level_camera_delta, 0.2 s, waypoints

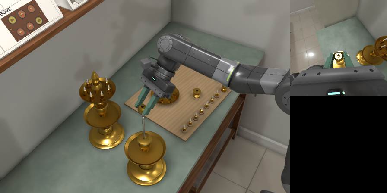R -38 747 678, -51 77 -39, -61 0 79, 31. Base. Camera 1912, -3 72 70, 100 4 0

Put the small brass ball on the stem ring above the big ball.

R500514501500500500469 B500500500
